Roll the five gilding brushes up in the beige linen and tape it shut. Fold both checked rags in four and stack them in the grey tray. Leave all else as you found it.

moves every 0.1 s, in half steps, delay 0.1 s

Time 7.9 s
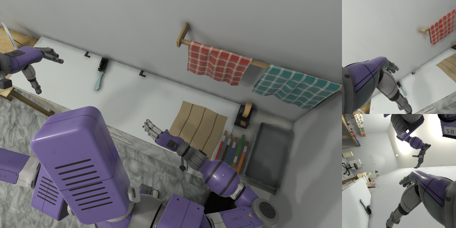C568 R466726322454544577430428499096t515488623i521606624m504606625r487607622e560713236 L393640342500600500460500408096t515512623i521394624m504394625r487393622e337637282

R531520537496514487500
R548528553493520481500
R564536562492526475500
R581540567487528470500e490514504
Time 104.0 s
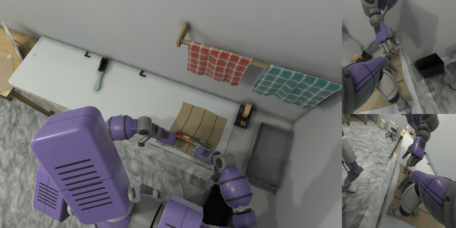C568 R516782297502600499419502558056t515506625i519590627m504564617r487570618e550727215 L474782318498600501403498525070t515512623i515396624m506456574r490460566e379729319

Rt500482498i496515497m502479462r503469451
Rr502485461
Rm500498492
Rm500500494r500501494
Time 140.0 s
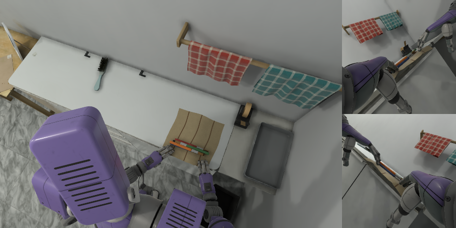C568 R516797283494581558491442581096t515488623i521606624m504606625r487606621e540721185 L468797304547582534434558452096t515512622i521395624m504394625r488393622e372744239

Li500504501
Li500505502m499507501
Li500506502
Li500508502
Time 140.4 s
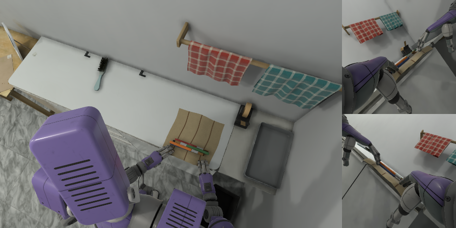C568 R516797283494581558491442581096t515488623i521606624m504606625r487606621e540721185 L468797304547581534434558452096t515512622i521396624m504394626r488393622e372744239

Li500508502
Li500509502
Li500509502
Li500510502m500505500
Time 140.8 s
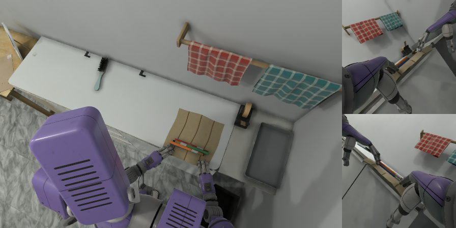C568 R516797283494581558491442581096t515488623i521606624m504606625r487606621e540721185 L468796304547581534434558452096t515512622i521398625m504396626r488393622e372744239

Li500511502m500504500
Li500511503
Li500512503m500502500
R502498498 L496502501i500511503
R500492498 L498496500m500501500
R500494500 L498496500m500498500
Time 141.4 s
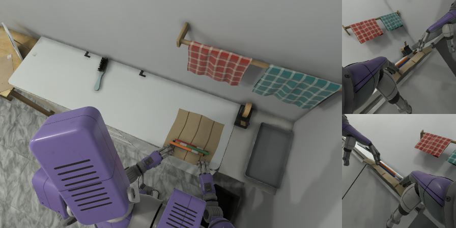C568 R516796282494582557491443581096t515488623i521604625m504603626r487606621e540720185 L468796304547582534434558452096t515512622i521401626m504398625r488393622e371744239

Ri500501500 Li499508501m500497500
Ri500502499m500499500 Li499506501m500497500
Ri500502499m500501500 Li499505501m500498500
hold
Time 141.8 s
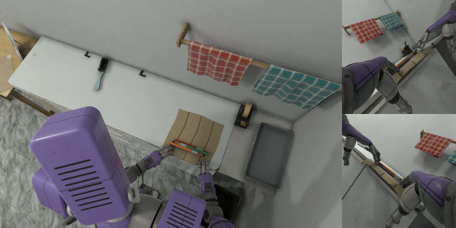C568 R516796283494582557491443581096t515488623i521603625m504602626r487606621e540720185 L468795304547582534434558452096t515512622i521403626m504395626r488393622e371743239

R500500500m500502499 Li499504501
R498498502t500505501i500497500m500495499r500493500 L502502502t500487502i500505500m500505500r500506500
R497498505t500511502i500491500m500489500r500488500 L505502503t500482502i500509499m500511500r500512500
R497498507t500512501m500488500r500487500 L505502505t500483501m500511500r500511500
R497498507t500513500i500493499m500488500r500487500 L505500505t500487500i500500499m500511500r500511500
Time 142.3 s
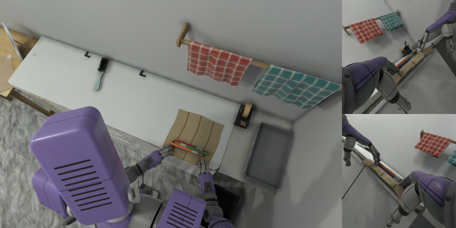C568 R516795283494582557492443581090t515493624i521599626m504598625r487599621e539720184 L468795304547582534434558452085t515501624i521404626m504399626r488399622e371744240

R495500507t500510500i500491500m500488500r500487500 L505500503t499488500i500496500m500512500r500511500
R495500507t500511500i500489500m501488500r500487500 L507500503t499487500m500512500r500511500
R495500507t500512500i500489500m501500500r500488500 L507500503t500490500m500512500r500511500
R495502507t500510500i500489500r500490500 L505502503i500509501m500502500r500498500
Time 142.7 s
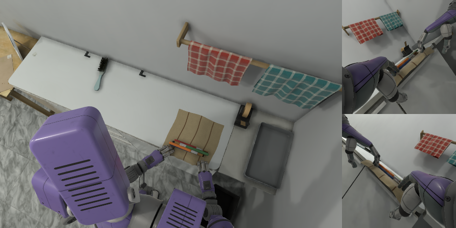C568 R515794285494581558491442581063t515509625i521587626m504587625r487581621e538722184 L470794305547582534434558452062t515483624i521401625m504410626r488415622e372744241

R495502505t500509500i500489500r500495500 L505502503t502482496i499519501m501505499r500497500
R495504505t500501500i500498500m500496500r501501500 L507502503t500500501i500504500m501500500r500505500
R495504507t500503499i500497499m500492499r501501500 L507500505500500502500t500502500i500503499r500512500
R495502507t500503499i500496500m500492500 L507500505t500498500i500503500m500504500r500501500
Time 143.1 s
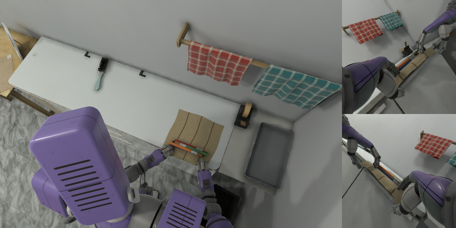C568 R514793287494581558492442581052t515518625i520582626m504588625r488578621e537723184 L471794305547582534434558452048t516474624i521411626m504412625r488417622e373745241

R495500509t500504499m500495500r500498500 L507500505t502478494i500513500m500509499
R497500509t500504500i500495500m500496500r500497500 L505500505t500503501i500503500m500504500r500505500
R497500509i501495500m500497500r500497500 L505498505t499510502i500506500m500507501r500505500
R497498509t500503500i501495500m500497500r500497500 L505500505i500510500m500511501r500505500
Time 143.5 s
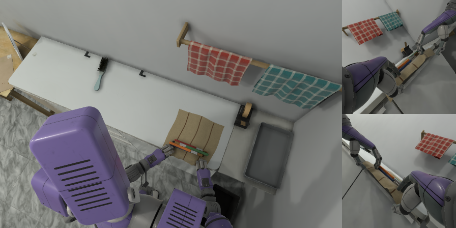C568 R513793288494582557492442581042t515522624i520578625m504580625r488576621e536724184 L472793306546582534434557452037t516469623i521417626m504416625r488421622e373746242

R497498509t500503500i500495500m500497500r500497500 L507498505t500492498i500505499m500502499r500499499
R497498507t500504499i500496499m500497500r500497500 L507500505t502473492i500511498m500505498r500500499
R497498509i500496499m500497500r500497500 L507500505t500503500i500505500m500500499r500504500
R497498509t500503500i500496500m500497500r500497500 L505498505t500503501i500504500m500503500r500506500
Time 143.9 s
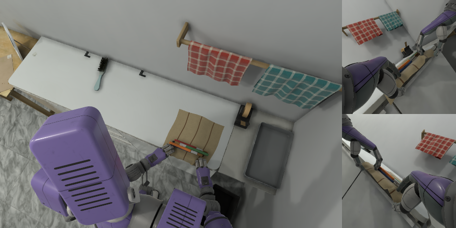C568 R512792290494582557492443581034t515526623i521574625m504577625r488572621e534725184 L474792307546582534434557452022t516460621i521425625m504422624r488422621e374746244

R497496509t500503500i500496500m500497500 L505498503t499507502i500503500m500503500r500506500
R497496509t500494501i500500501m500499500r500502500 L507498505t500498500
R497496509t500498500r500499500 L507496505t500497500i500503500m500502500
R497496509t500503500i500498500m500499500r500497500 L507496505t500497499m500502500r500502500
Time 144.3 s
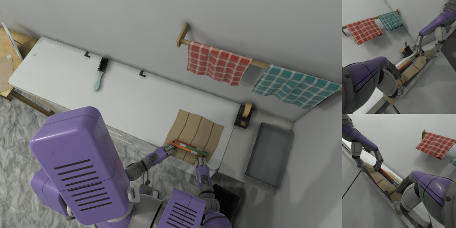C568 R512791292494582557491443582031t515526624i521571625m504574625r488571621e533727184 L475792308546582534433557452026t515468623i521428625m504425624r488429621e374747245

R499496504t500505499i500498499 L505496503i500502500
R500498502t500502500 Lt500500501r500502500
Rr500499500 Lt500502501i500499500
Rt500498501i500501501 Lt500503501i500499500m500500501
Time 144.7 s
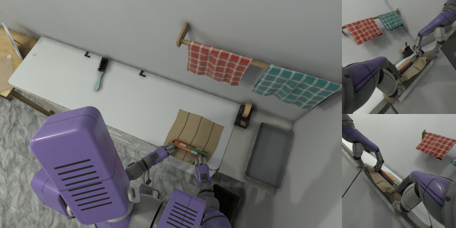C568 R512791293494582557491443582027t515529623i521569625m504573625r488568621e532727184 L476791309546582534433557452023t515466623i521430625m504427624r488431621e375747245

Lr500501500
Lt500502500
Rr500499500
Lt500510501i500499501m500501500r500495500
hold
Li500499500
hold
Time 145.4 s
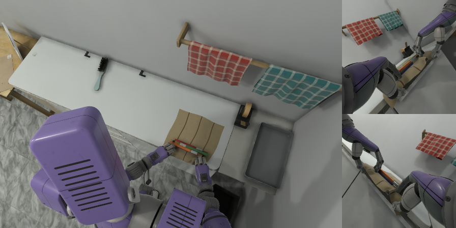C568 R512791293494582557491443582029t515527624i521570626m504573625r488567621e532727184 L476791309546582534433557452034t515477624i521428626m504428625r488428621e375747245

hold
hold
hold
hold
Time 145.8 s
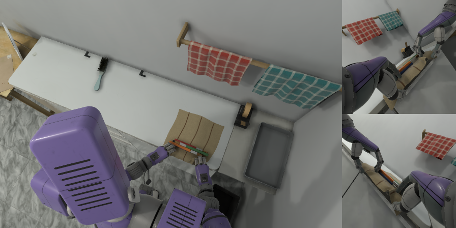C568 R512791293494582557491443582029t515527624i521570626m504573625r488566621e532727184 L476791309546582534433557452036t515478624i521428625m504428625r488427621e375747245

hold
Le497502507
Le491502516
hold
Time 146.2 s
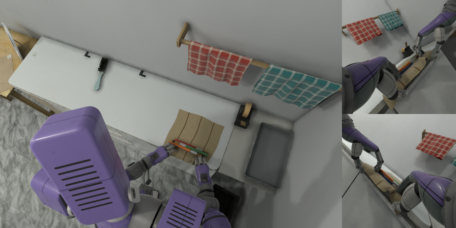C568 R512791293494582557491443582029t515527624i521570626m504573625r488566621e532727184 L476791308546582534433557452036t515478624i521428625m504428625r488427621e374747247

hold
hold
hold
R497500496504500499500
R496500490508500501500
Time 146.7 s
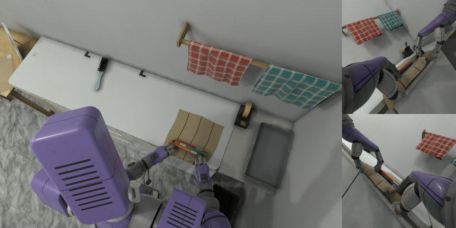C568 R511791292494581558491442581029t515527624i521570626m504573625r488566621e533727184 L476791309546582534433557452036t515478624i521428625m504428625r488427621e373747247

R496502487513500502500
R491502483514500502500
R489502486516500501500t500494500i500502500r500506500
R488502490516500501500
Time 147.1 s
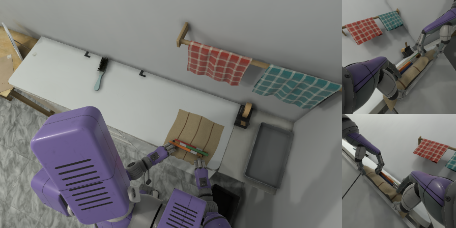C568 R510791290494576565492435575029t515527624i521570626m504573625r488567621e536725185 L476791309546582534433557452036t515478624i521428625m504428625r488427621e373747247

R483502497513502502500
R478502502509502503500
R475502506506502501500
R475502508506502499500
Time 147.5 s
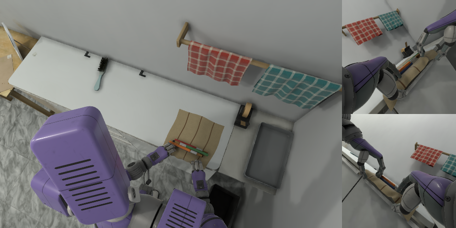C568 R506791289493569572494428569036t515522624i521572626m504573625r488572621e534727186 L476791309546582534433557452036t515478624i521428625m504428625r488427621e373747247

R482502511506504499500
R489500516
R496498521
R504496522500500502500
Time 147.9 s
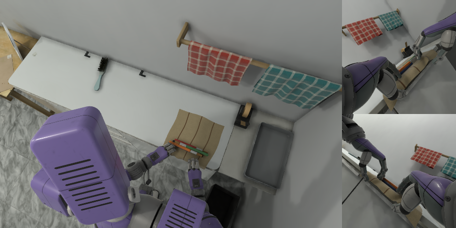C568 R502791293495567574495426567036t515521624i521572626m504573625r488572621e530731187 L476791308546582534433557452036t515478624i521428625m504428625r488427621e373747247

R507496517
R506498513
R501498508
hold
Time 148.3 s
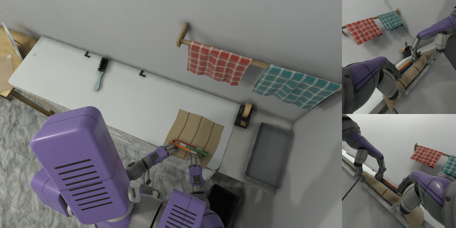C568 R504790296495567574495426567036t515521624i521572626m504573625r488572621e530733189 L476791309546582534433557452036t515478624i521428625m504428625r488427621e373747247

hold
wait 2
Le491500516
Le483500529
Le482500536
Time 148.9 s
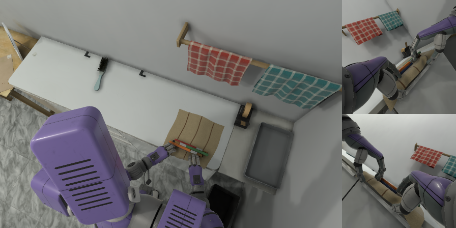C568 R503790296495567574495426567036t515521624i521572626m504573625r488572621e530733189 L476791308546582534433557452036t515478624i521428625m504428625r488427621e372747251

Le483498540
Le480498548
Rt500498500i500502500m500501500r500502500 Lt500501500i500499500m500499500r500499500e481496554
R500500498502500500500t500493500i500507500m500507500r500508500 L498498498501500496500t500507500i500493500m500493500r500493500e489496520
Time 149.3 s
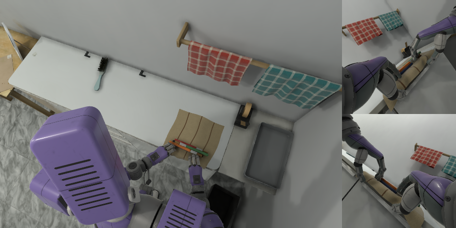C568 R503790296495567574495426567036t515521624i521572626m504573625r488572621e530733189 L476791308546582534433557452036t515479624i521428625m504428625r488427621e368747260

R499500494504500499500t500487500i500513500m500512500r500513500 L495496495505500493500t500512500i500488500m500488500r500488500e499498474
R498500490t500486500i500514500m500514500r500514500 L496496490507500491500t500515500i500486500m500486500r500486500e509498448
R498498490504500499500 L494498489507500491500e512498443
R499498492504500501500 L492502491507500493500e506496462
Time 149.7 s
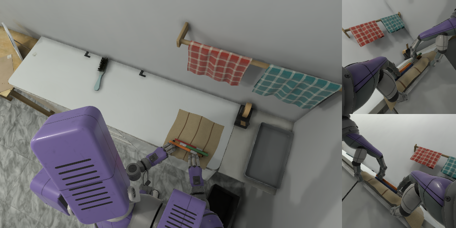C568 R503790295495565575495424565063t515508624i521586626m504586625r488587622e530732188 L475790307550578537437563454062t515492625i521414625m504414625r488414621e369746252

R499502494504500501500 L495502493507500491500e497498494
R499500496 L499496496506500489500e488498524
R499500496502500500500 L499498496507500491500
R499500496504500499500 L497498496507500491500
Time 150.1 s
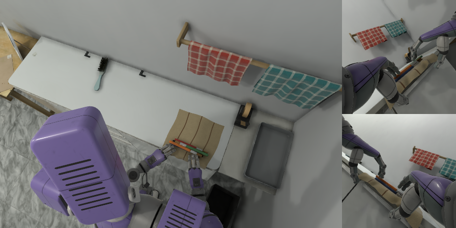C568 R503790294495564577495423563068t515505624i521588626m504589625r488589621e530732188 L474790306555573540441568457068t515495625i521412625m504412625r488411621e367746253

R500502498504500499500 L497500496507500491500
R500500500504500501500 L500502498507500491500
R500502500504500501500 L500502500507500491500
R500502502504500499500 L501502504507500491500
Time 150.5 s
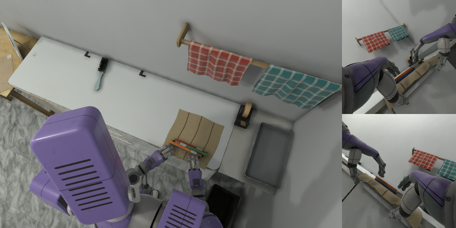C568 R503790293495561579495421561068t515505624i521588626m504589625r488589621e530733189 L474790305560567544446574460068t515495625i521412625m504412625r488411621e365746261

R501502506504500499500 L503504506507500491500
R501504508506500501500 L507504507507500491500
R502504510 L509504507507500491500
R501502508502500500500 L507504505
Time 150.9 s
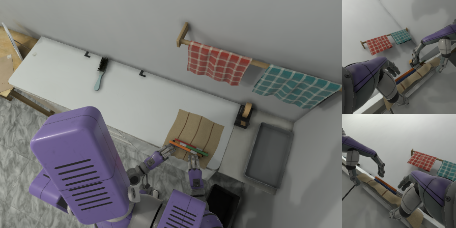C568 R503790295494558581496418558068t515505624i521588626m504589625r488589621e530734191 L475790307565559548452581465068t515495625i521412625m504412625r488411621e367747268

R500500502502500500500 L501502504502500498500
R500500500
hold
hold
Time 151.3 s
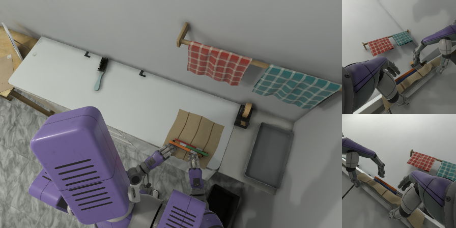C568 R503790295495557582495418557068t515505624i521588626m504589625r488589621e529735191 L476791307566557549454582466068t515495625i521412625m504412625r488411621e368747268

R500500502 L504498501
R499498506 L507496503
R502496510 L507496507
R502496512 L507496507
